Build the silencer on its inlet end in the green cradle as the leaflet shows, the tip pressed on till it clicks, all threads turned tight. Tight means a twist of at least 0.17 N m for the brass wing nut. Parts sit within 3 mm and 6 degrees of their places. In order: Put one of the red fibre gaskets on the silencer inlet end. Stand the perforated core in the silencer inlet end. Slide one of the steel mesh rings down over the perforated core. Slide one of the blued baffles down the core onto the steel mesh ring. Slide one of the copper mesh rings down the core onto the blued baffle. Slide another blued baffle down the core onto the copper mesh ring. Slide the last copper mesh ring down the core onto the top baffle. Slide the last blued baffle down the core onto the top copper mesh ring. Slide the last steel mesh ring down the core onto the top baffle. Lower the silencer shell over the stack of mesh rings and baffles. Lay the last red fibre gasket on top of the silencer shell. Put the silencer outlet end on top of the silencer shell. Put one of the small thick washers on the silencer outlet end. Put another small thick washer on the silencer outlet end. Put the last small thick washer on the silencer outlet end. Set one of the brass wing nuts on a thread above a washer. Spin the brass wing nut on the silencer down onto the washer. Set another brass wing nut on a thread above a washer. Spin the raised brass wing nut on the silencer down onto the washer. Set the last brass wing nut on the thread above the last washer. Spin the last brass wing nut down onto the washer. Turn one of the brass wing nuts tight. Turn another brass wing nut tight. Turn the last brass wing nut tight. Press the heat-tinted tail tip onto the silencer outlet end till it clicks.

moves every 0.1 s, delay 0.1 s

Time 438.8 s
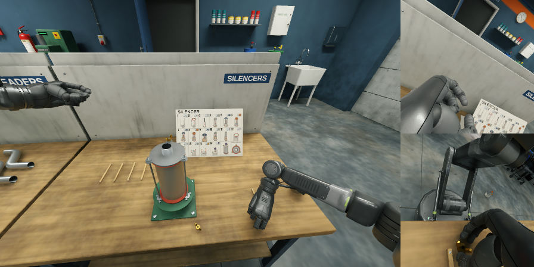C534 R561654320500600500446500416019t515530624i524564626m506564625r490540565l479539559e615587284 L409540368585534539542500409007t518469607i518437608m507456574r490460566l478461559e381585275 E495531

Ri500494500m500496500
Rt500504500m500496500
Rt500504500i499495500m500496500
R500500499t500499500i499499500m500496500
Rt500499500m500496501
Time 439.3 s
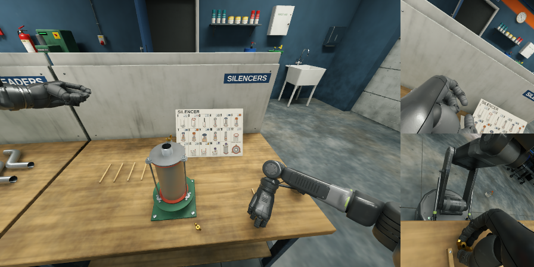C534 R561654320500600500446500416010t515533625i524557626m506558625r490540565l479539559e615587284 L409540368585534539541500409007t518469607i518437608m507456574r490460566l478461559e381585275 E495531

Rm500496500
Rm500495500
Rt501505499i500497499m500499499
Rt501511497i499494498m500497498r500501499l500500499
Rt501517495i499492497m500495497r500500497l501500497
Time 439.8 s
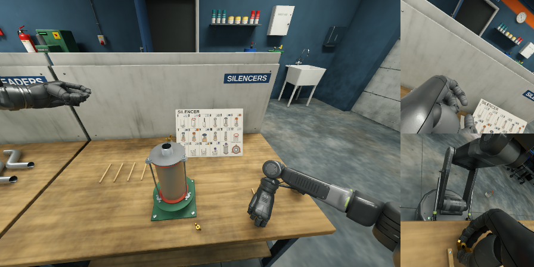C534 R561654320500600500446500416009t515532625i523557626m506554626r490540565l479539559e615587284 L409540368585534539541500409007t518469607i518437608m507456574r490460566l478461559e381585275 E495531

Rt501517495i498491497m500494497
Rr500500497l501501497
Rt502515495m499494497r500500497
Ri498490497l500500498
Rr500500497l500500498
